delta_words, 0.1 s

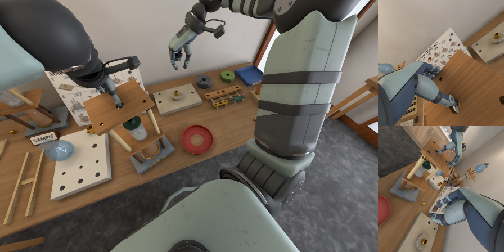R -30 268 428, 0 100 0, -96 0 -26, 10, tips 13 23 105, 13 55 105, 5 36 62, -8 34 55. L -226 274 280, 2 100 0, 62 -1 -79, 67, tips 12 2 105, 17 -77 106, 4 -78 106, -10 -79 102. Base. Head -32 57. Camera 629, 0 84 54, 100 0 0

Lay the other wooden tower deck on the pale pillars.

R right 0 close 1t501500500i500499500m500500500r500500499 L down 5 tipaway 0 close 15t500486501i499510501m500503500r500501500 B500500500 E501500
